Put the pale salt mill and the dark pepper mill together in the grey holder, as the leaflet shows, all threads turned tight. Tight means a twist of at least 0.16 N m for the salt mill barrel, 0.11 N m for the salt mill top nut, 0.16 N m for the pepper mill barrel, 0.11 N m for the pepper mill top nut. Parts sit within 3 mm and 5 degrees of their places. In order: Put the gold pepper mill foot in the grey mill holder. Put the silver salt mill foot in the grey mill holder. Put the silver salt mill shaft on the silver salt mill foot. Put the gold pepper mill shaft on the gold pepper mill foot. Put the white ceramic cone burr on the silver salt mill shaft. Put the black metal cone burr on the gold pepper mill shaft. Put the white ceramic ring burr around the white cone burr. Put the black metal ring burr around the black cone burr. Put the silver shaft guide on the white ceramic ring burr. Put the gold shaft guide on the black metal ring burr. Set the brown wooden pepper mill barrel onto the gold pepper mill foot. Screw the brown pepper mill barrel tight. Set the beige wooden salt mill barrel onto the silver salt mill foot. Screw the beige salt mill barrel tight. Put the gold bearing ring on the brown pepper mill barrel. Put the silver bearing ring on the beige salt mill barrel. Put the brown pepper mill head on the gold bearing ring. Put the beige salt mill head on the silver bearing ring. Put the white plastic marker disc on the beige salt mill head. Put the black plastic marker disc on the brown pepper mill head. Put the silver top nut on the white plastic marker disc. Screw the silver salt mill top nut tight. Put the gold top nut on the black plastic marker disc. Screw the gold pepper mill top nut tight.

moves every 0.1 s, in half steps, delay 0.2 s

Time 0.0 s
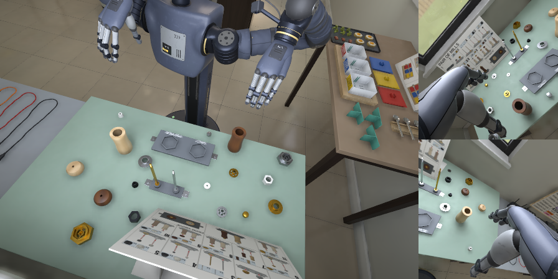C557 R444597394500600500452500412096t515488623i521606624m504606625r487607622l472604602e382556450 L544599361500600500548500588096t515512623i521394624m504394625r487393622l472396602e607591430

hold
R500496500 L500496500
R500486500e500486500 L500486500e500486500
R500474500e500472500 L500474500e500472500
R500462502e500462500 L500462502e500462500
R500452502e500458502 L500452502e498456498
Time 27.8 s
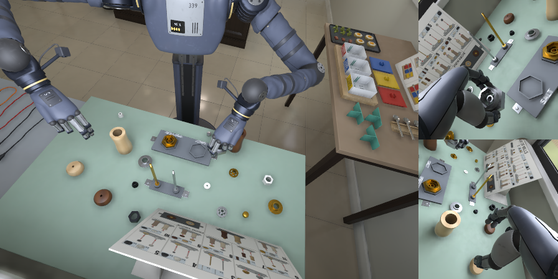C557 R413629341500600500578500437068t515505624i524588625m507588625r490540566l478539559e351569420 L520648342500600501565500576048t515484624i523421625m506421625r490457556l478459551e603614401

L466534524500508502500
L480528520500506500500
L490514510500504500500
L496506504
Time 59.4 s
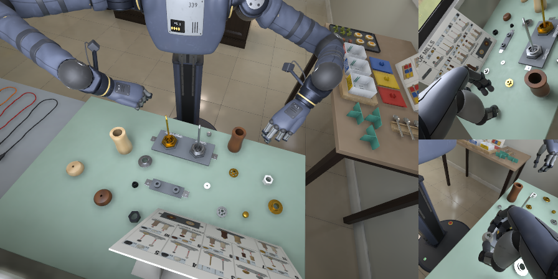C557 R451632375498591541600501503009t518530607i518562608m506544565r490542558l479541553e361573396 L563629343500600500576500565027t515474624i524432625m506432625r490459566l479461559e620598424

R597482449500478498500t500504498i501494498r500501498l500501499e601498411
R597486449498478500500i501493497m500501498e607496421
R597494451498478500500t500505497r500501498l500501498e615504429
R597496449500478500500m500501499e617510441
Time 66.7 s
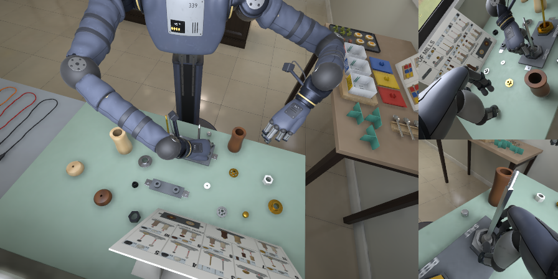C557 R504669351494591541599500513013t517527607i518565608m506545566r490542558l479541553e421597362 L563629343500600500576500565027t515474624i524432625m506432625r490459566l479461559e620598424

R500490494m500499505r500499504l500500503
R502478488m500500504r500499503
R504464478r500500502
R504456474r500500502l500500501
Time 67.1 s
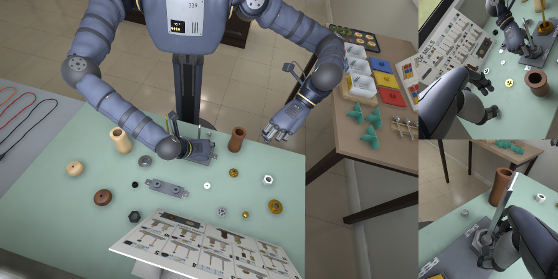C557 R504668350494591541599500514021t517522607i517572608m506544571r490541563l478540556e421597362 L563629343500600500576500565027t515474624i524432625m506432625r490459566l479461559e620598424

R504456472e512472492
R502464478l500499501
R500478486
hold
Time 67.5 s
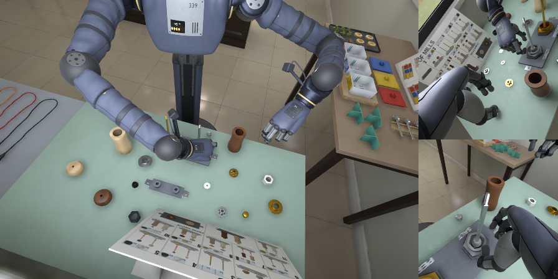C557 R505660345494591541599500514021t517522607i517572607m506544574r490541566l478540558e423592361 L563629343500600500576500565027t515474624i524432625m506432625r490459566l479461559e620598424

Rl501499501
hold
R498500500500502500500t500497500i500504500
R484494492500508500500t500496500
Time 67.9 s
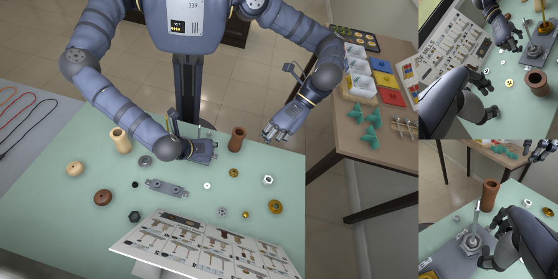C557 R505657343494591541599500514021t517522607i517572607m506544574r490540566l478539559e423591360 L563629343500600500576500565027t515474624i524432625m506432625r490459566l479461559e620598424

R466488482500516500500
R446488471500524500500
R430494465500530500500
R422500461500534500500e428488515
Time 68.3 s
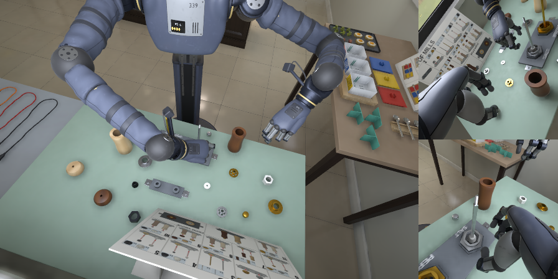C557 R501656341497591541600500506027t517518607i517576608m506544574r490540566l479539560e419590361 L563629343500600500576500565027t515474624i524432625m506432625r490459566l479461559e620598424

R422504459500536500500e430488519
R422510459500536500500e434494523
R422514459500536500500
R422516459500536500500
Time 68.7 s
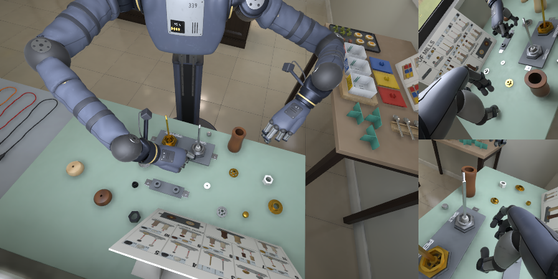C557 R485656332508591541598500481027t517518607i517576608m506544574r490540566l479539560e404588364 L563629343500600500576500565027t515474624i524432625m506432625r490459566l479461559e620598424

R422518461498536500500
R424520461498536500500e454502526
R426522461500534500500e462502524
R426526461500534500500e468506522
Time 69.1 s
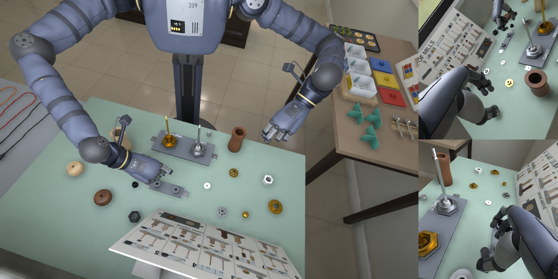C557 R471659324517591537591500458027t517518607i517576608m506544574r490540566l479539560e391588370 L563629343500600500576500565027t515474624i524432625m506432625r490459566l479461559e620598424

R428530465500534500500
R438532469500532502500
R450530477498526502500
R464526484498520500500
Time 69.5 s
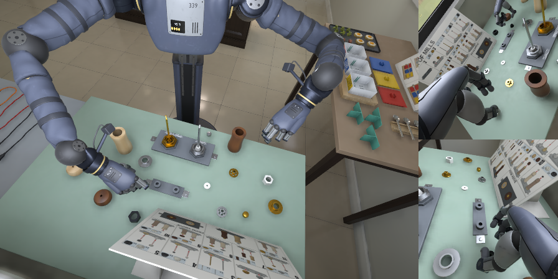C557 R454665315527591531575500434027t517518607i517576608m506544574r490540566l479539560e384590375 L563629343500600500576500565027t515474624i524432625m506432625r490459566l479461559e620598424

R476524490500514500500
R490514496500508500500
hold
R500500500
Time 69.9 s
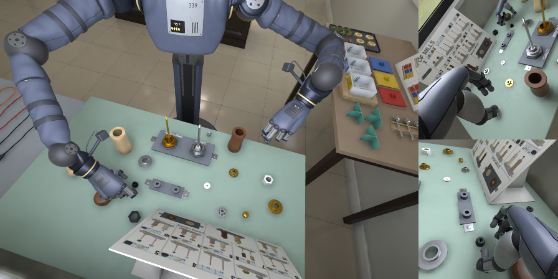C557 R447671312531591527566500425027t517518607i517576608m506544574r490540566l479539560e381593378 L563629343500600500576500565027t515474624i524432625m506432625r490459566l479461559e620598424

hold
R500502500t500505500i500496500
R504510504i500495500
R508522508i500495500
R510528508i500497500
R508528508i500498500
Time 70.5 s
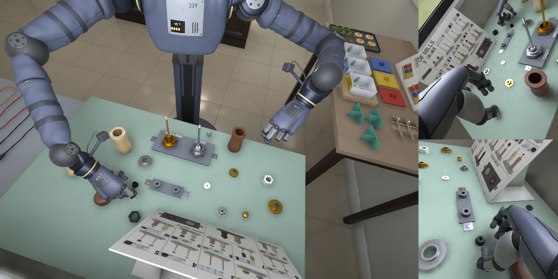C557 R447672312531591527565500424023t517521607i517573608m506544574r490540566l479539560e381593378 L563629343500600500576500565027t515474624i524432625m506432625r490459566l479461559e620598424

R508522506t500501500
R506516506t500499500i500499500
R502510504t500502499i500496499m500500499r500500498l500500499
Rt500501500i500499500m500499500r500499500l500501500
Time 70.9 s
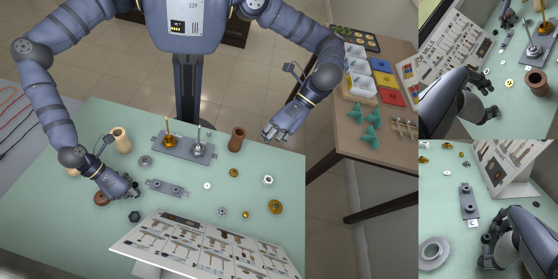C557 R449677314531591527565500424019t517523607i517570608m506544574r490540566l479539560e382597378 L563629343500600500576500565027t515474624i524432625m506432625r490459566l479461559e620598424

Ri500501500
Rm500500501r500500501l500500501
Rt500504500i500496500
Rt501505500
hold
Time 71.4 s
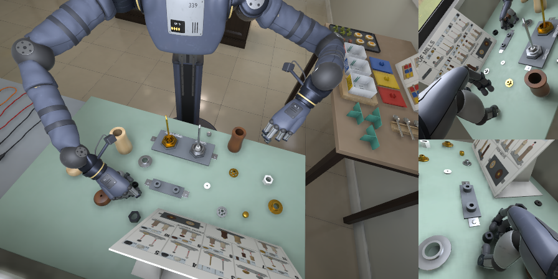C557 R449679314531591527565500424017t517524606i517569607m506543574r490540566l479539560e382598378 L563629343500600500576500565027t515474624i524432625m506432625r490459566l479461559e620598424

Rt500503500i500495500
Ri501495500
Rt500502500
Rt499498500i500499500
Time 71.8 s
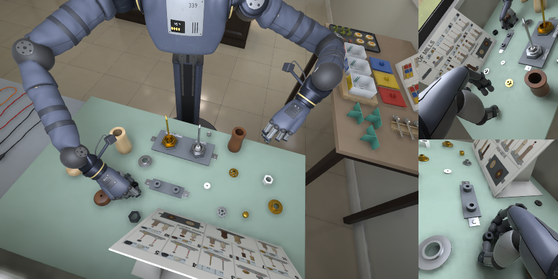C557 R449679314531591527565500424010t518529606i518564608m506543574r490540566l478539560e382598378 L563629343500600500576500565027t515474624i524432625m506432625r490459566l479461559e620598424

Rt500501499i500498499m500500499r500500499l501500499
Rt500504498i501496497m500500497r500500497l501500497
R500500500i501496498
Ri501495498m500500497r500500497l501500497
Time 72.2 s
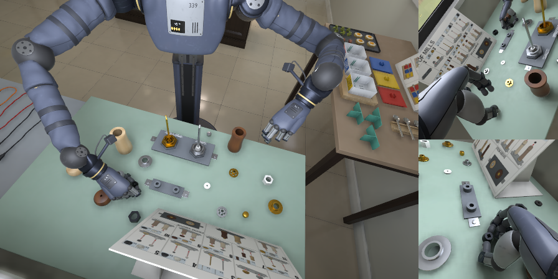C557 R450679314531591527565500424010t518528606i518562608m506544574r490540566l479539560e382598378 L563629343500600500576500565027t515474624i524432625m506432625r490459566l479461559e620598424

Rm500500497r500500497l501500497
Rm500500497
Rm500500497r500500497l500500498
Rm500500497r500500497l500500498
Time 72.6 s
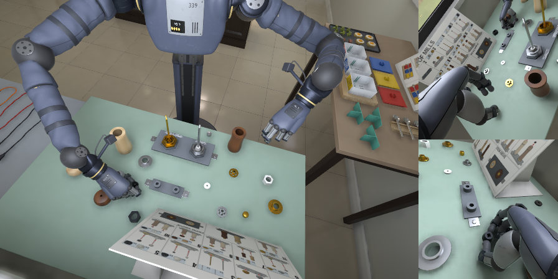C557 R449679314531591527565500424009t518530606i518563608m506544570r490540562l479539556e382598378 L563629343500600500576500565027t515474624i524432625m506432625r490459566l479461559e620598424

R500498500
R502488502m500500497r500501497l500501498e498484496
R504472504500496500500
R510454514500490500500i501494497m500500497l500501498
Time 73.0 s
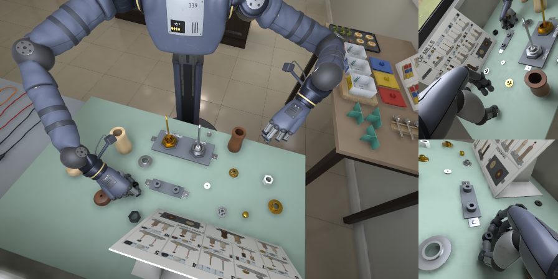C557 R450678314531591527565500424009t518530606i518563608m506544567r490540559l479539554e382598378 L563629343500600500576500565027t515474624i524432625m506432625r490459566l479461559e620598424

R516440528500482500500
R526426540500476500500m500501498r499501499l500501499
R533416550500472500500e486448500
R537414556500470500500r500502499
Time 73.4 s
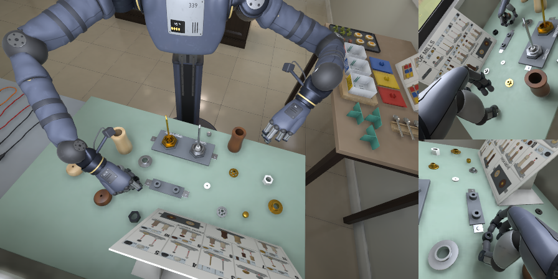C557 R452670317529591529571500429008t518530606i518563608m506544564r490541557l479540552e380591378 L563629343500600500576500565027t515474624i524432625m506432625r490459566l479461559e620598424

R539414560502470500500l500501500
R541418564502470500500i501493497r500502499
R543420566502470500500e498456498
R543424566502470500500e504458496
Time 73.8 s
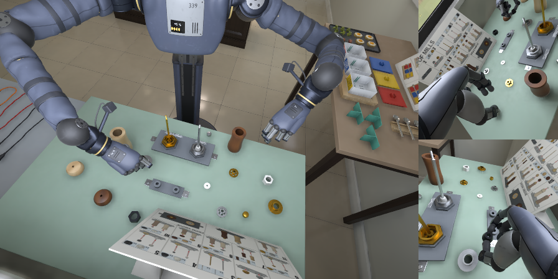C557 R458654327523592533582500443009t518530606i518563608m506545563r490542556l478541551e377581379 L563629343500600500576500565027t515474624i524432625m506432625r490459566l479461559e620598424

R543430564502472500500e508462494
R539442558502474500500
R533456550500478500500
R526474540500484498500
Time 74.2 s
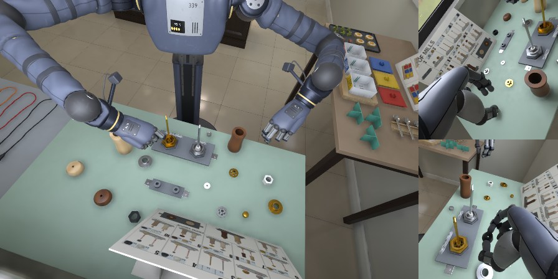C557 R468636343514591538594500465009t518530607i518563608m506545563r490543556l478542551e377572378 L563629343500600500576500565027t515474624i524432625m506432625r490459566l479461559e620598424

R520486532502490498500
R510496518502494500500
hold
R500500500
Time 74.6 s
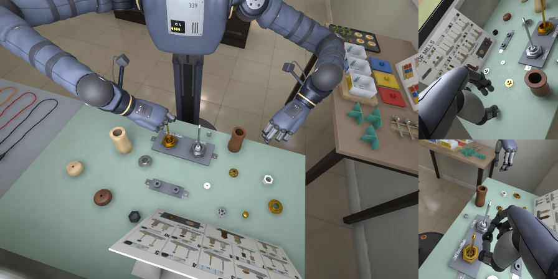C557 R473629353510591540597500477009t518530607i518563608m506545563r490543556l478542551e379569377 L563629343500600500576500565027t515474624i524432625m506432625r490459566l479461559e620598424

hold
R502500502
R506502516500496500500
R510506528502492500500
R510514528504490498500
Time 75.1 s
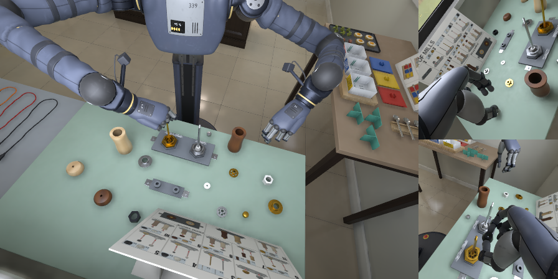C557 R474629353509591540597500478009t518530607i518563608m506545563r490543556l478542551e379569377 L563629343500600500576500565027t515474624i524432625m506432625r490459566l479461559e620598424

R506520518504488498500
R502524510
R500522502e508504494
R500522500
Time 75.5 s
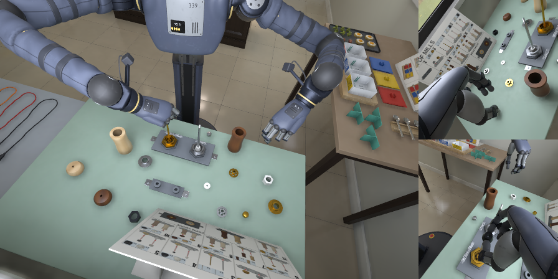C557 R475632359507590542599500485009t518530607i518563608m506545563r490543556l478542551e380572376 L563629343500600500576500565027t515474624i524432625m506432625r490459566l479461559e620598424

R500518500
R500514502
R500508500
R500506500
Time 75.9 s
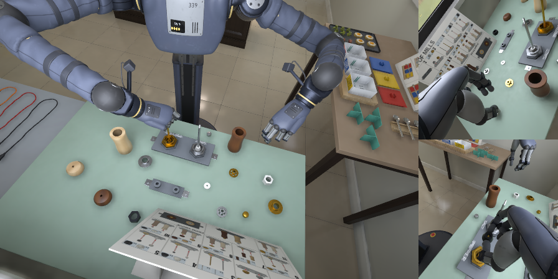C557 R475636359506590543599500486009t518530607i518563608m506545563r490543556l478542551e381573375 L563629343500600500576500565027t515474624i524432625m506432625r490459566l479461559e620598424

R500506500
hold
hold
hold
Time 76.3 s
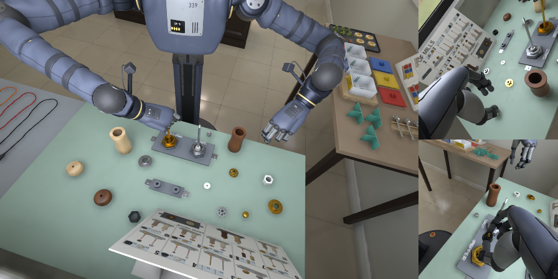C557 R475638359506590543599500486009t518530607i518563608m506545563r490543556l478542551e381574375 L563629343500600500576500565027t515474624i524432625m506432625r490459566l479461559e620598424

R500512500
R500528500
R500546500
R498554500
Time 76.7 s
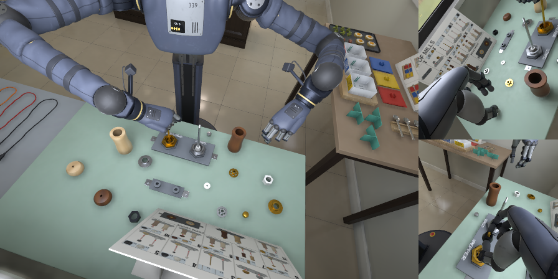C557 R476640359506590543599500486009t518530607i518563608m506545563r490543556l478542551e381575375 L563629343500600500576500565027t515474624i524432625m506432625r490459566l479461559e620598424

R498560500t499501498i500495497e510526494
R500560500t499499499i500497498m500500501r500499501
R500560500m500500502r500499502l501499502
R500560500m500500503r500499503
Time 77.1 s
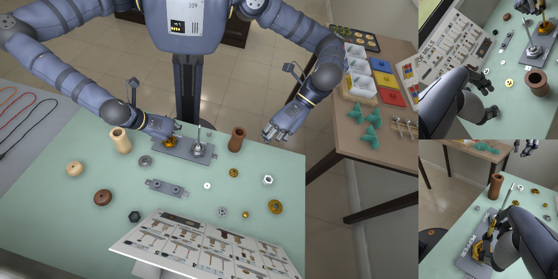C557 R475652359506590543599500486009t518530606i518563608m506545563r490543556l478542551e383580374 L563629343500600500576500565027t515474624i524432625m506432625r490459566l479461559e620598424

R498556500t500502499i500497499
R500550500
R500538502
R500526500
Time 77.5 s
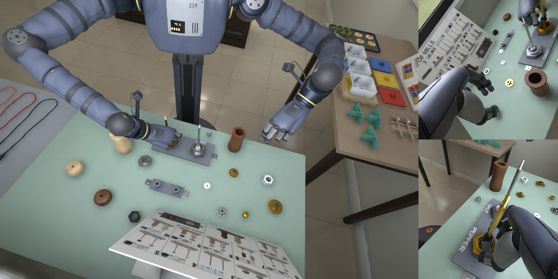C557 R475664359506590543599500486010t518529606i518562607m506545566r490542559l479541553e385588374 L563629343500600500576500565027t515474624i524432625m506432625r490459566l479461559e620598424

R500514500
Re504494496
Rm500499501l500499501
hold
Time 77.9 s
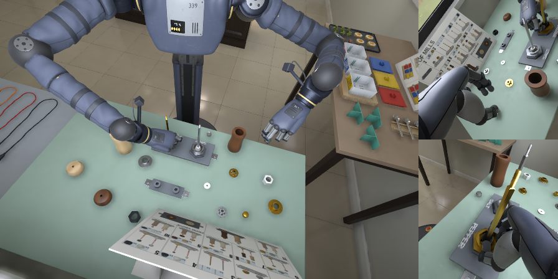C557 R475669359506590543599500486010t518529606i518562608m506545566r490542559l479541553e386592374 L563629343500600500576500565027t515474624i524432625m506432625r490459566l479461559e620598424

hold
hold
Rt500501500i500498500
Rt500499500i500501500
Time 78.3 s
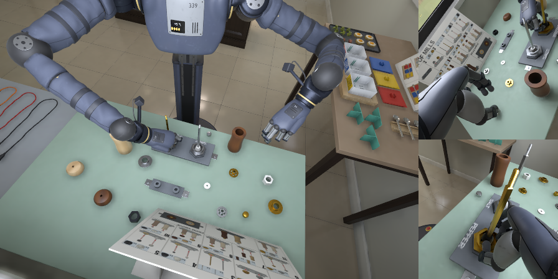C557 R475669359506590543599500486009t518529606i518562608m506544567r490542559l478540554e386591373 L563629343500600500576500565027t515474624i524432625m506432625r490459566l479461559e620598424

Rt500498500i500502500
Rt500496501i500503500
Rt499492501i499509500m500500502r500500502l500500502
Rt499494501m500500505r500500503l501499503
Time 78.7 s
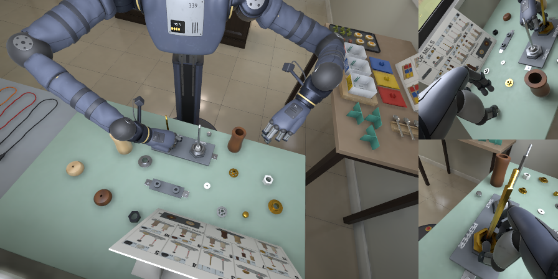C557 R475669359506590543599500486010t518528606i518563608m506544567r490542559l478540554e386591373 L563629343500600500576500565027t515474624i524432625m506432625r490459566l479461559e620598424

Rt499497499m500500506r500501503l501498503
R500498498m500500505r500500502l501499503
R498490494r500500502l500500502
R498478486m500500502
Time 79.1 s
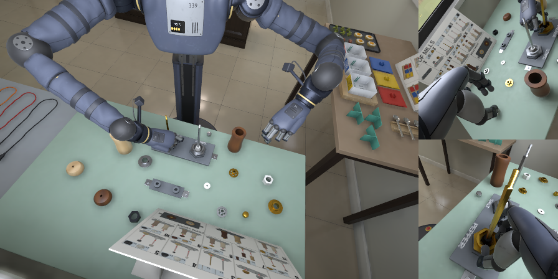C557 R475669359506590543599500486021t517522607i517572608m506543572r490542562l479539557e386591373 L563629343500600500576500565027t515474624i524432625m506432625r490459566l479461559e620598424

R496466478r500500502l500500501
R496456472r500499501l500500501
R496456474r500499501
R496462478r500499501
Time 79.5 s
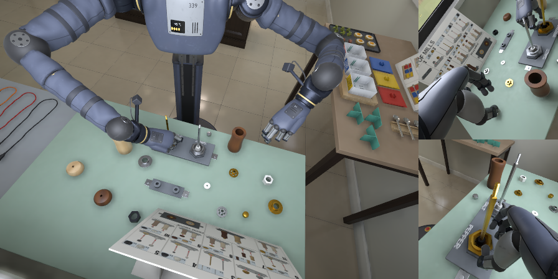C557 R475664355506590542599500486021t517522606i517572608m506543574r490542564l479539559e386589373 L563629343500600500576500565027t515474624i524432625m506432625r490459566l479461559e620598424

R498480488
Rr500499501
R500500500r500499501
hold
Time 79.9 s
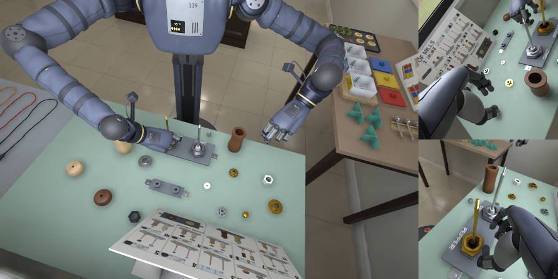C557 R474657351506590543599500486021t517522606i517572608m506543574r490541565l478539559e386586373 L563629343500600500576500565027t515474624i524432625m506432625r490459566l479461559e620598424

hold
Lt499505501i499495501m500504498
Lt499516503i497482503m499516486
Lt500528501i497471501m499524469
Lt500531498i493472498m500519458
Lt501524497i494480496m501509465
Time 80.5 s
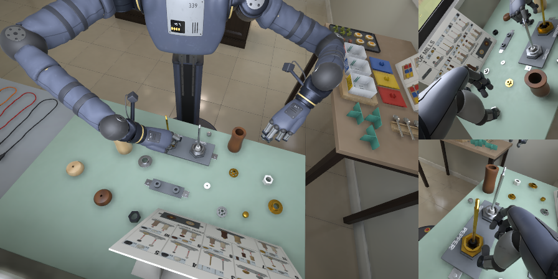C557 R474657351506590543599500486021t517522606i517572608m506543574r490540566l478539559e386586372 L563629343500600500576500565037t514484626i522420628m506442617r490459566l479461559e620598424

Li495490497m501502482
Lm500501494
Lm500500497
hold
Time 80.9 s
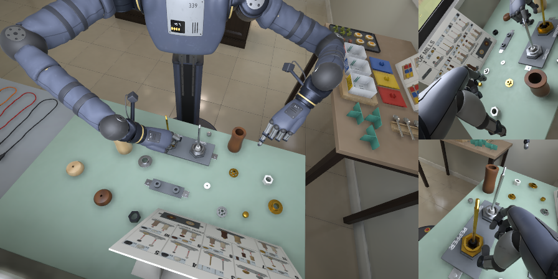C557 R474657351506590543599500486021t517522606i517572608m506543574r490540566l478539559e386586372 L563629343500600500576500565070t515511623i516395624m506457577r490459566l479461559e620598424

hold
R486484498496504502500 L508508486502490502500t500491501i500504501
R470466496492508502500 L516516472506482506500t500484501i500511501
R450454493488514502500e450456533 L522530466510474510500t500484498i500512501
R434448493486518502500e438448547 L522542466510470510500t500487493i500514495
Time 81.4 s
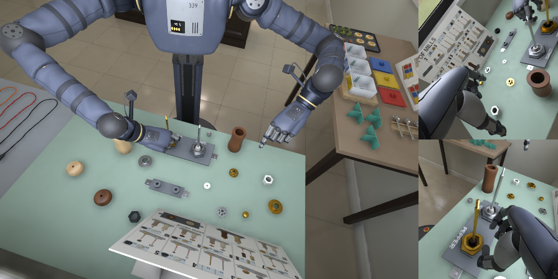C557 R472655351506591540599500484021t517522606i517572608m506543574r490540566l478539559e385585373 L564631341499600501573500569066t516508624i515397625m506457575r490459566l479461559e620598424

R420446489484522504500 L522550468510470512500t500487485i500513488
R414446489482522506500 L520554470510470512500t500490486i500513484
R408448489482522508500 L520554470508468512500t500496499i500504498m500500499
R406452487484524508500 L520556472506468512500t500500499i500500497
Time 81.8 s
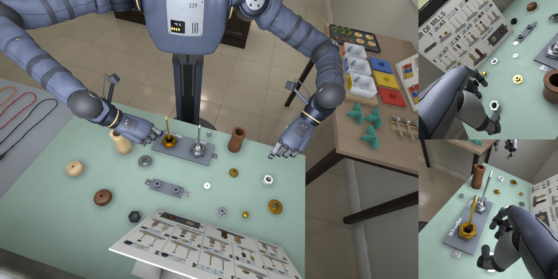C557 R458644348509595529595500470021t517522606i517572608m506543574r490540566l478539559e372575383 L569640334489599508557500582036t516488614i515417617m506457575r490459566l479461559e618603422

R404456487484524508500e451478579 L518556474506470514500t498500497i500501496
R406458487484522510500 L516556474506470514500t500500495
R408464487484522510500 L514558474504468514500
R410472487486522510500 L512558476504468514500t501500498
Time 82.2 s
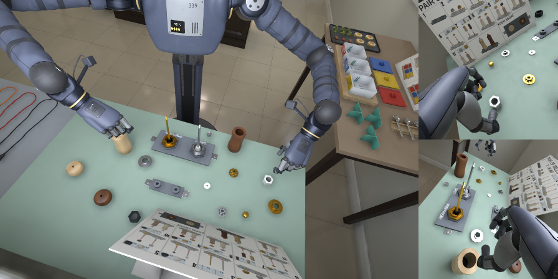C557 R440636345508598516590500455021t517522606i517572608m506543574r490540566l478539559e359570400 L572650329478597509539500592032t516485611i515420612m506457574r490459566l479461559e616608422

R420480487488518510500 L510556480502470514500i500500499
R434488489490514508500 L506552484502474514500
R450498491492512506500 L502544488500478510500
R464506496496508506500 L500534492500482508500
